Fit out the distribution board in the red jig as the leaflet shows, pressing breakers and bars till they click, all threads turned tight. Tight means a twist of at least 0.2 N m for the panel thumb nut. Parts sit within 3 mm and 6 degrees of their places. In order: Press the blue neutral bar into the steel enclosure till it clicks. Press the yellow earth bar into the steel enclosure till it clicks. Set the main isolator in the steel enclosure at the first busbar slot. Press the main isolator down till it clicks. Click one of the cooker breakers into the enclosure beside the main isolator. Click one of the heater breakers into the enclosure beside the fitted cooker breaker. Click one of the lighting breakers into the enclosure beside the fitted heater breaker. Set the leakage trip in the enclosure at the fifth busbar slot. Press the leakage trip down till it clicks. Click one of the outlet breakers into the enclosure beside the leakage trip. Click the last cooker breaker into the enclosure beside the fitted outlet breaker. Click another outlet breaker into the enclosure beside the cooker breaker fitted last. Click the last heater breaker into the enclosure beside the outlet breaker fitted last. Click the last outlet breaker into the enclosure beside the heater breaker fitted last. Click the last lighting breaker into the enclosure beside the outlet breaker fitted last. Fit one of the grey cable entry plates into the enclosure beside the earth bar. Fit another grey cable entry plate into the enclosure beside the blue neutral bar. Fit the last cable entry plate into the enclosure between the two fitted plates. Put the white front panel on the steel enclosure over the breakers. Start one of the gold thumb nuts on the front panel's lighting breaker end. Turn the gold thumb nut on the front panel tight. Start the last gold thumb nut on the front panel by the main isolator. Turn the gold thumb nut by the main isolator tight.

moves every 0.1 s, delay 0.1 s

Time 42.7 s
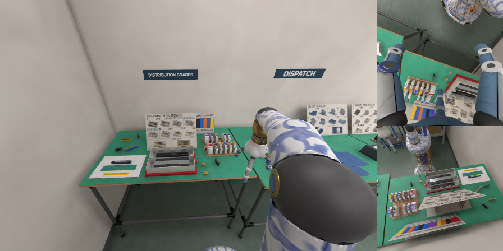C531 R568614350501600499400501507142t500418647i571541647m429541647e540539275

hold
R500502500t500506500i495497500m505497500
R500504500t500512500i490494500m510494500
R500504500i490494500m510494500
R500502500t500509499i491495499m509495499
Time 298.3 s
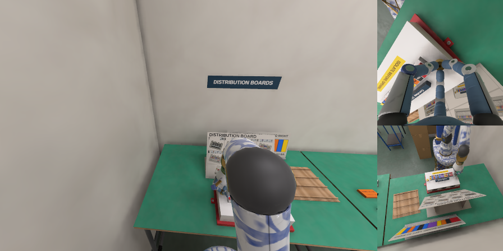C531 R543654347501600500493500600011t500488644i512506645m488507645e525543283

R499503499499561501500e482505504
R499503499499561500500
R499504499499561500500
R499504499499560500500
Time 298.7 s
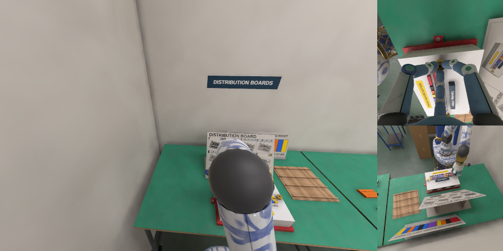C531 R543654347500600500574500568011t500488644i512506645m488507645e519545284

R498504499499561501500e473512507
R498504499499561501500
R498504499499560500500
R498504499499560500500
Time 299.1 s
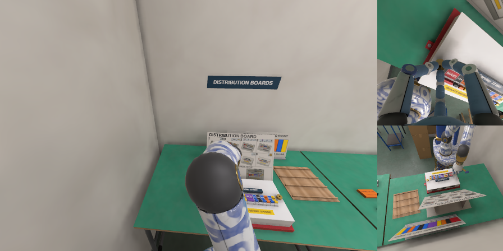C531 R543654347500600501599500484011t500488644i513506645m488508645e509549286

R498504500499560501500
R498504500499561501500e470524511
R498505500499561500500
R498504500499557500500
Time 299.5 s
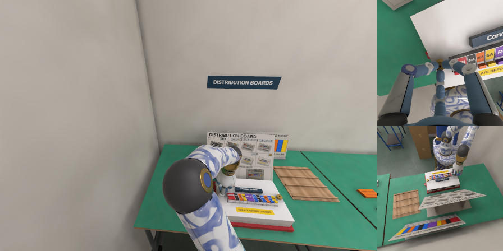C531 R543654347501600500550500414011t500488644i513505645m488507645e497557289

R498503500499536501500t500504498i490496495m508494495
R498502500499510501500t500497501i498501499m500499500
R498500500500478500500t500492503i504505502m495502502
R498499500500453500500t500491503i505506502m494503502
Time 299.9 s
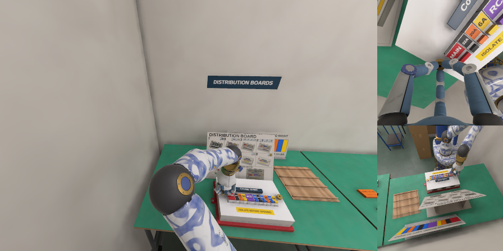C531 R543654347501600500501500400011t500487644i513505645m488507645e491563291

R499500500501443500500t500491503i506505502
R500500500501441500500t500497501i506504502e525480492
R500499500500441500500i504502501
R500499500500441500500t500501499i501500500
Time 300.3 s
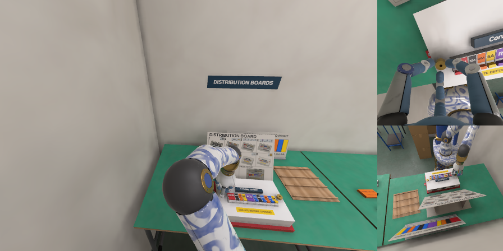C531 R543654346501600500571499430026t500478647i518511647m483510646e500554287

R501499500501441500500i499499499
R500499500501441500500i498498499
R500499500501441500500
R500500500500442500500i499499500
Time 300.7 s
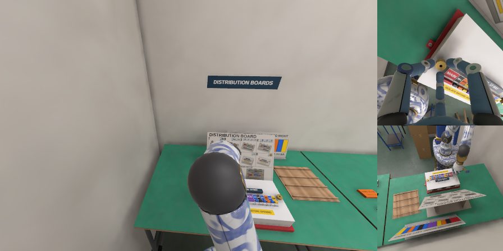C531 R543654347501600500599499513026t500479646i519511647m482510646e513547285

R501500500500442500500e517495498
R500499500500441500500
R500499500501441500500
R500499500501441500500
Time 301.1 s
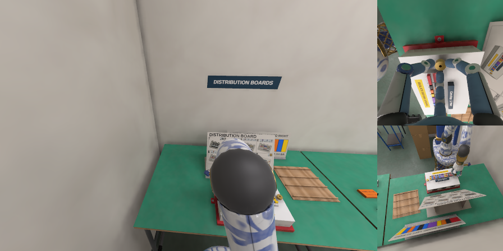C531 R543654346501600500553500585025t500479646i518510647m482510646e521544283

R500500500500440500500
R500500500500441500500
R500499500500441500500
R501499500500441499500
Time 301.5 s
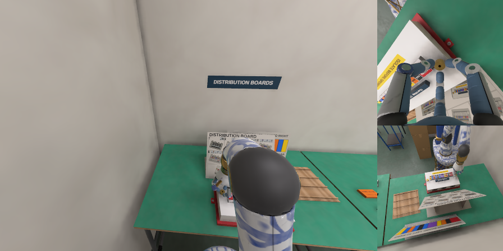C531 R543654346500600500466500594025t500479646i518510647m482510646e528542282

R500500500501440499500
R500500500501440500500e505499499
R501500500500441500500
R500500500500441499500
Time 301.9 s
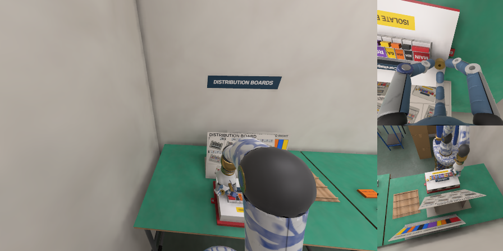C531 R543654347500600500405500533025t500479646i518510647m482510646e531542282

R500501500500440499500
R500502500500441500500t500502500i498499500m502499500
R500502500500441500500t500504500i496498500m504498500
R500502500500445499500
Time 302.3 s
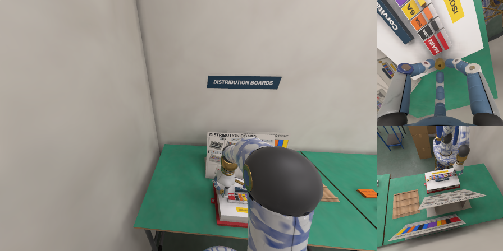C531 R543654347500600500415500447025t500479646i518510647m482510647e534541282

R500501500500466500500t500504500i496497500m504498500
R500501500500488500500t500499500i498499500m502499500
Rt500503498i494496497m506498497
Rt500504498i493495496m508497496
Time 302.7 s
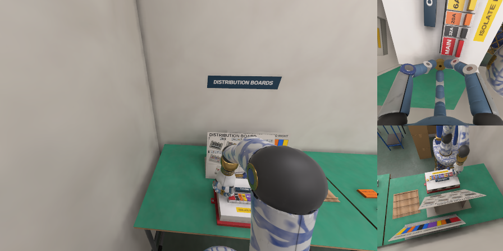C531 R543655347501600500454500411018t500483646i515509647m485508647e535541282

R501501500500505500500t500505498
R501500500500525500500m506498497
R501501501500547501500
R500502501500558501500m505497498e491501502
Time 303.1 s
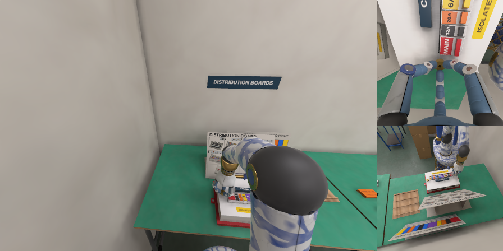C531 R543655347501600500441500419013t500486645i513507646m488507645e535541282

R500502501500560500500t500502499i494498497m506496497
R500502501500561500500t500502499i492497496
R501502501500561501500t500503499i491497496m507495496
R501502501500560501500t500504498i490497495m508494495
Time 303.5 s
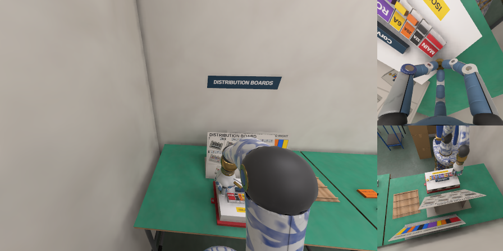C531 R543655347500600500400500493011t500487644i513505645m489508645e532542282

R501502501500560501500t500505498i489496495m509493495e489502503
R501503500499561501500t500506498i488495494m510493494
R501503500499561500500t500506497i487495493m511492493
R501503500499561500500t500507497i486494493m512491493
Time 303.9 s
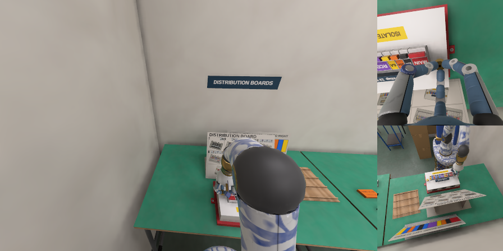C531 R543655347500600500432500573011t500487644i513505645m489508645e529542283

R501503500500561501500t500508496i485494492m513491492
R501503499500560501500e485504502
R500504499499560500500
R500504499499560500500
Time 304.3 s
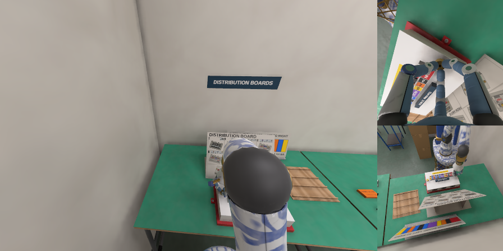C531 R543655347500600501515499599011t500487644i513505645m490508645e524543283

R500504499499561500500
R499504499499561500500e477509505
R499504499499561500500e473511506
R499504499499561501500e472513506
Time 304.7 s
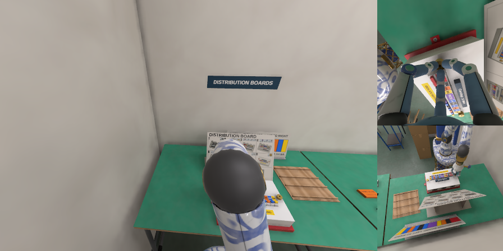C531 R543654347501600500587499550011t500487644i513505645m490508645e516546284

R499505499499560501500e472515507
R498505499499560500500e471517508
R498505499499561500500e469519509
R498505500499561500500
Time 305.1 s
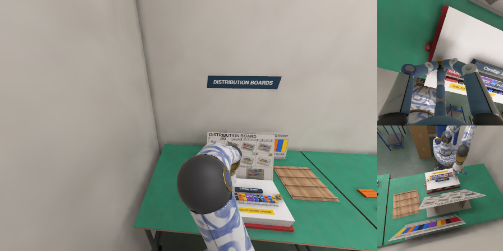C531 R543654347501600500593499463011t500487644i513505645m490508645e505551287

R498505500499561501500
R498505500499560501500
R498505500499556500500t500508496
R498504501499535500500t500504498i489497495m508494495
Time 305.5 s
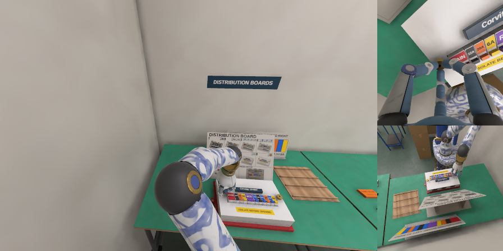C531 R543654347501600500529500404011t500487644i513505645m489507645e493560290

R499502501500509500500t500498500i498502499m499499499
R499501500500478501500t500493502i504505501m493502501
R499500500500454501500t500492503i505506502m493503502e517483494
R500499501501443500500t500491503i506505502m493504502
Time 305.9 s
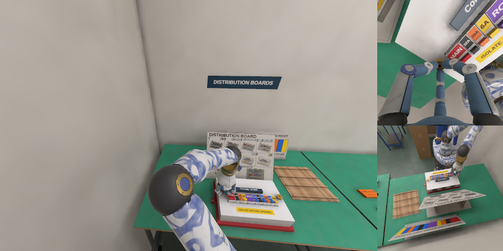C531 R543654346501600500514500401012t500486644i513506645m488507644e492562291

R500499501501440500500t500496501i505504502m497502501
R500499500501441500500t500499500i501501500
R500500500501440500500t500501500
R500500500501441500500i499499500
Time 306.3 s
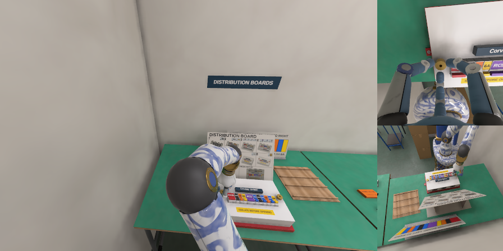C531 R543654347500600500585500448027t500478647i519511647m482510646e502553287

R500499500501441500500e525487494
R500499500501441499500
R500499500501440499500
R501499500500440500500
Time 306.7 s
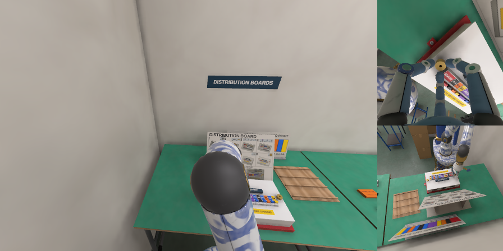C531 R543654347501600500594499533026t500479647i518511647m482510646e514546284

R501499500500441500500
R500500500501442500500
R500500500501441500500e512496498
R500499500500441499500
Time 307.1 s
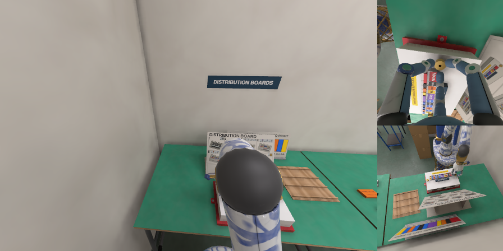C531 R543654347500600500532500595026t500479647i518511647m482510646e523543283

R500499500500441499500
R500500500500441500500
R501500500500441500500
R500500500501441499500
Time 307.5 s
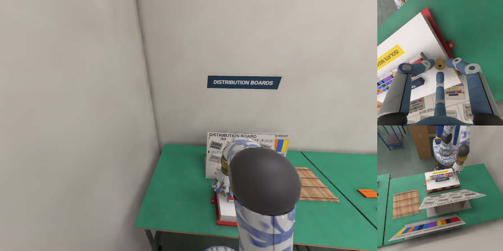C531 R543654347500600500446500584026t500479647i518510647m482510646e528542282

R500499500501441499500
R500499500500441500500
R500500500500441500500
R501501500500440499500
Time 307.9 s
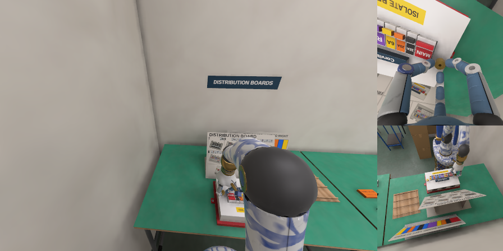C531 R543654347500600500401500511026t500479647i518510647m482510646e532542282

R500502500500440499500t500504500i497498500m502499500
R500503500500441499500t500506500i495497500m504498500e502501501
R500503500500445500500
R500501500500465500500t500506500i495497500m504497500
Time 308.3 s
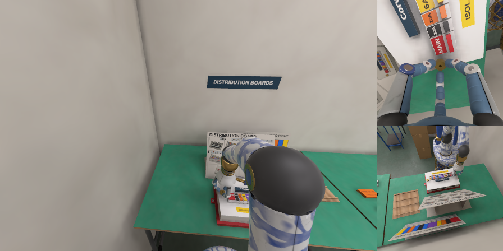C531 R543655347501600500429500429021t500482647i516509647m483510646e534542282

Rt500503498i497498498m502498499
Rt500507496i492495495m507496496
R500501499500500500500m508496496
Rt500508497i492494496m508496496
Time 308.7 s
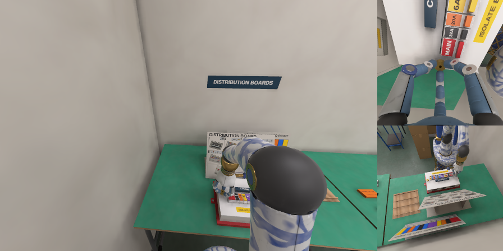C531 R543655347501600500454500411017t500484647i514509647m485508647e535541282

hold
R500502500500505500500i493496497m507497497
R500502500500526500500t500505498i492495496m508496496
R499503500500548501500t500506498i490495496m509495496
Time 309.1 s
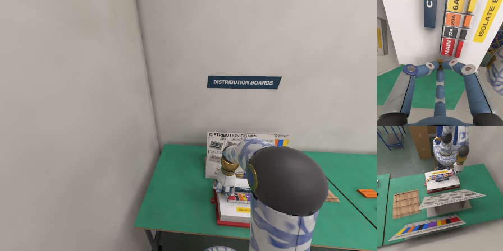C531 R543655347501600500453500412011t500488645i512507646m487507645e535541282

R499503500500558501500t500507497i489494495m510494495
R499503500500560501500i488493494m511494494e491501502
R499503500500560501500t500508496i487493493m512493493
R499503500499561501500t500509495i486492492m513493492
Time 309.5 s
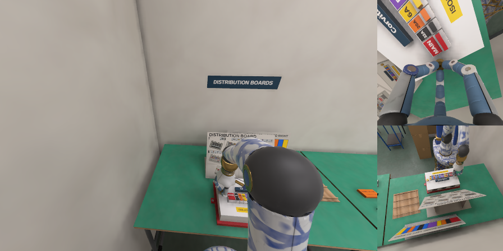C531 R543654347501600501404501471010t500488645i512506646m487507646e533541282

R499503500499561501500t500510495i485492491m514492492
R499504500500561501500e489502503
R499504500500560501500e488503503
R498504500499561501500e488503503
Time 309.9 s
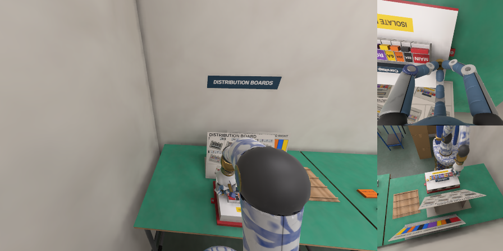C531 R543655347501600501417500556010t500488645i512506646m487507646e529542282

R498504500499561501500e487503504
R498504500500561501500e486504504
R498504500500561501500e485505504
R498504500500561501500e483506505
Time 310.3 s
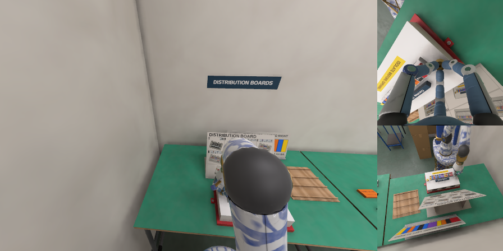C531 R543654347501600501493500600010t500488645i511506646m487507646e524543283

R498505501499561501500
R498505500499560501500
R498505500500561501500
R498505500500561501500e475512507
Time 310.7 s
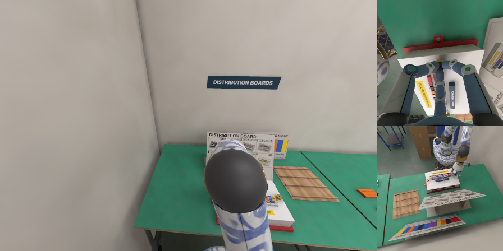C531 R543654347501600500573499568010t500489645i511507646m487507646e517545284

R499505500499561501500e471515509
R499505501499560501500e471517509
R499506500499560501500
R499506500499561500500
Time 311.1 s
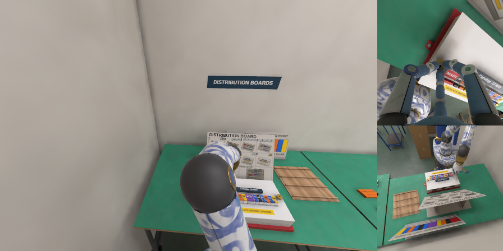C531 R543654347501600500599499485010t500489645i512507646m487507646e506550287

R498506500499561500500
R499506500500561501500
R499506500500561501500e473525511
R499506500499556501500t500510495e475526511
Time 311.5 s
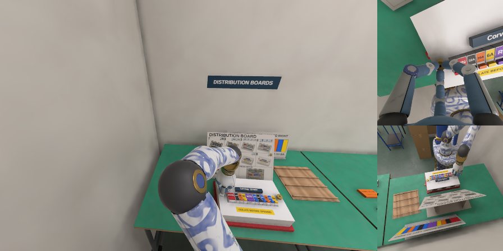C531 R543654347501600501550500413010t500489645i512506646m488507646e495558290

R498504500499535500500t500506497i489494494m510494494
R498503500499510500500t500497499i499500498m501499498
R498502500500479500500t500492501i505503501m495502501
R498501500500454500500t500491501i506504501m494503501
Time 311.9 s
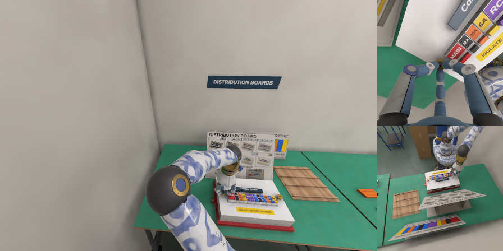C531 R543654347501600500501500400010t500488645i512506646m488507645e489565292

R498500500501443500500t500490503i507504502m493504502
R499500500501440500500t500496501i507503502m497502501
R500499500501440500500i506502501
R500499501501441500500t500501500i502501501e526482494
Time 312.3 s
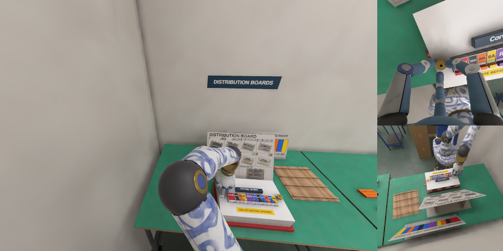C531 R543654346501600500571500430026t500478647i518511646m482510647e498555288

R500499500501441500500i499499500
R500500500501441499500
R501500500501441499500
R501499500500441500500
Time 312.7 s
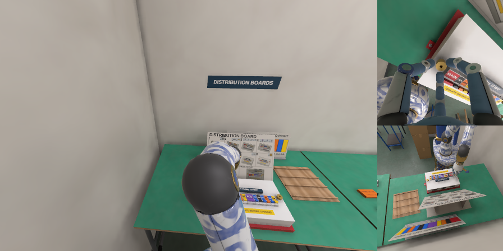C531 R543654347501600501599499512026t500479647i519511647m482510647e510548285

R500499500500442500500
R500499500501442499500i499500500e517494497
R500499500501441499500
R500500500500441500500
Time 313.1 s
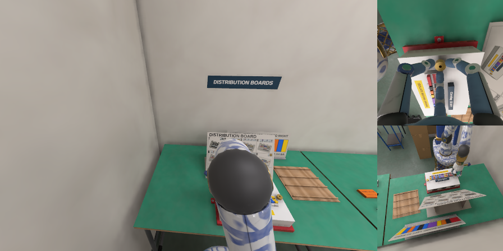C531 R543654347501600501553499585026t500479647i518510647m482510647e520544283

R500500500500441500500
R500499500500441499500
R500499500500441499500
R500500500500441500500
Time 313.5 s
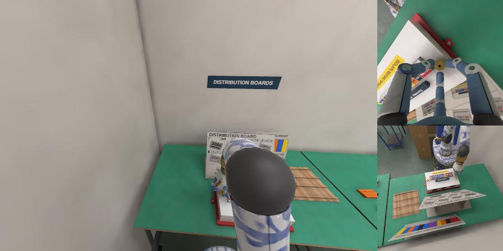C531 R543654346501600500467500594025t500479647i518510647m482510647e527543282

R500500500500442500500
R501500500501441499500
R501499500501441499500e505500499
R500500500500441500500
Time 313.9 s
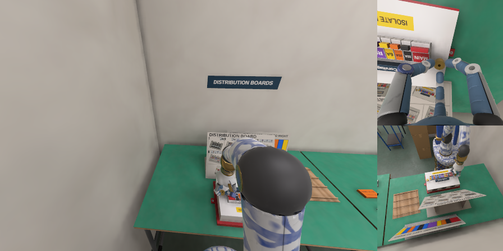C531 R543655347501600500406501534025t500479647i518510647m482510647e531542282

R499501500500441499500
R500502500500441499500t500503500i497498500m503499500
R500502500500441499500t500505500i495497500m505498500
R501503500500445499500t500505500
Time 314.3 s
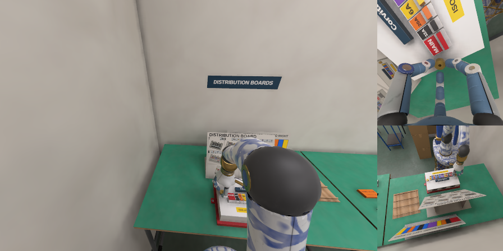C531 R542655347501600500415501447025t500480647i517510647m482510647e533542282

R500502500500466500500t500501500i498498500m505497500
R500501500t500501499i498498499m502499499
Rt500506497i492494496m508496496
Rt500507497
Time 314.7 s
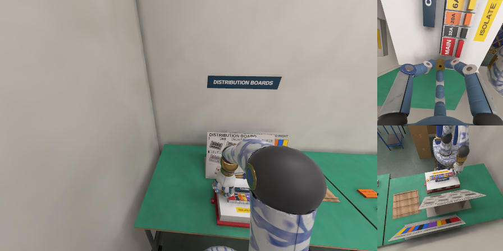C531 R543655347501600500453500412019t500483647i515509647m485508647e535542282

R500501500500504500500
R500501500500525500500t500505498
R500501500500548501500
R500502500500559501500e491502502
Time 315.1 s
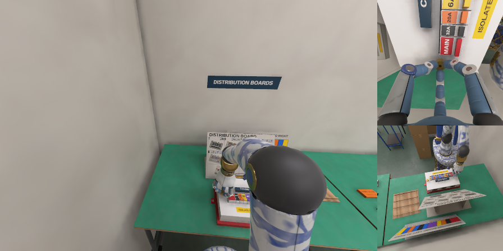C531 R543655347501600500441501420012t500487645i514508647m488507645e535541282

R500503501500561501500i493497496
R500503500500561500500t500503499i492496496m506496497
R501503500499561501500t500504498i491496495m506496496
R501503500499561501500t500505498i490495495m508495496
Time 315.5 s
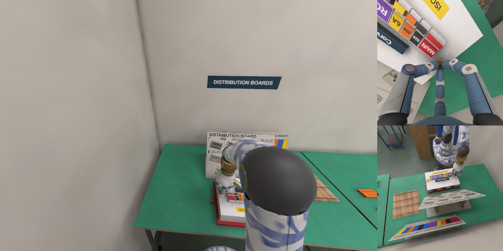C531 R543655347501600501400501494011t500487645i513506646m489507645e532542282

R500503500500562501500i489494495m509494495e488503503
R500503499500561500500t500506497i488494493m510494494
R500503499499561501500t500507497i487493493m511493494
R500504499499561501500t500508496i486493492m512493493
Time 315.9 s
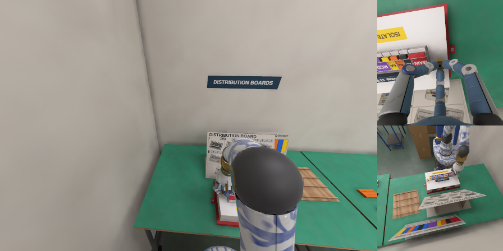C531 R543655347501600501433500574011t500488645i512506646m489507645e528542283

R500504499499561501500t500509496i485492491m513492492e484504504
R499504499499561501500e481505504
R499504499499561500500e481506504
R499504498499561500500e480507504
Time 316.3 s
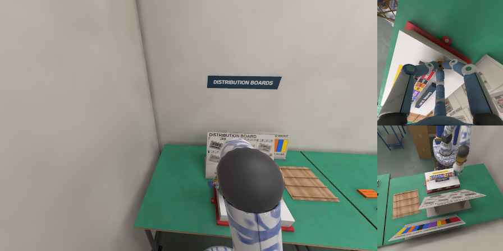C531 R543655347501600500516500599010t500488645i512507646m489507645e522544284

R499505499500561501500e478508505
R498505499500561501500
R498505499499561500500
R498505499499561500500
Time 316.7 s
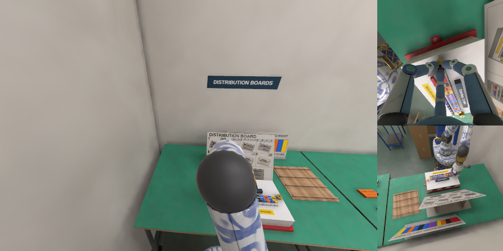C531 R543655347500600501587499549010t500488645i513507646m489507645e514547285

R498505499499561501500e470518509
R498505499499561501500
R498505500499561500500
R498505500499561500500
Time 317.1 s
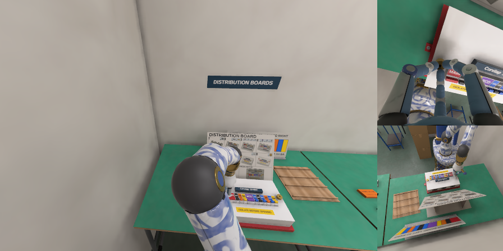C531 R543654347501600500593500463010t500488645i513507646m489507645e502553287

R498505500499561501500
R498506500499561501500e473527512
R498505500499557500500
R498504500499536500500t500505497i489495494m508494495
